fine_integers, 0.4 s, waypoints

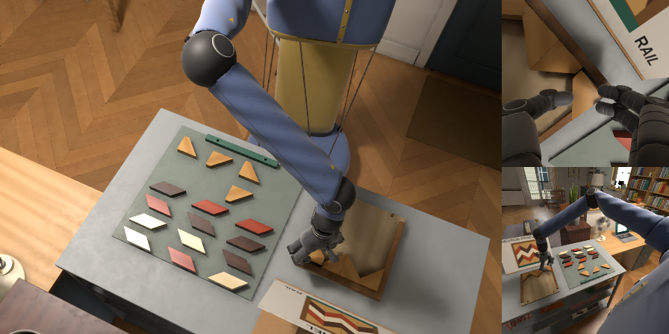R 813 74 56, 0 0 -100, 51 -86 0, 36, tips 0 -30 159, 15 28 160, -15 28 160. Camera 1303 -52 1411, -48 -7 -88, -18 98 2
81284,7389,5572,-30272,-8392,-68,3590,0,-3019,15850,1517,2837,16035,-1517,2805,16041

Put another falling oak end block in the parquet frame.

81749,7507,3620,-30271,-8390,-81,2132,0,-2609,15655,1517,2381,15798,-1517,2397,15851
